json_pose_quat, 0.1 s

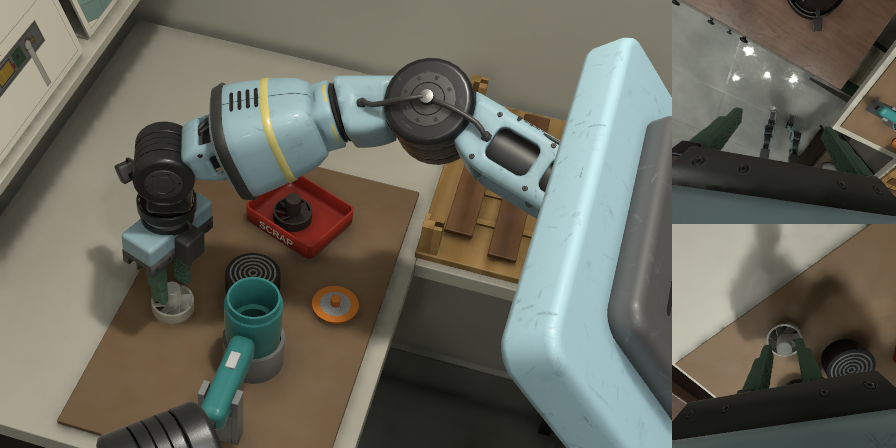R 629 -434 58, 0 1 -100, -56 -83 -1, 32. L 540 92 296, 0 0 -100, 0 -100 0, 110. Base. Camera 454 472 1151, -2 -69 -73, -100 -4 7
{"right": {"position": [0.629, -0.434, 0.058], "rotation": [0.007, -0.957, 0.290, 0.000], "gripper": 0.032}, "left": {"position": [0.540, 0.092, 0.296], "rotation": [0.000, 1.000, 0.000, 0.000], "gripper": 0.110}, "base": [0.000, 0.000, 0.000]}

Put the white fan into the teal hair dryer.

{"right": {"position": [0.629, -0.434, 0.048], "rotation": [0.007, -0.957, 0.291, -0.001]}}
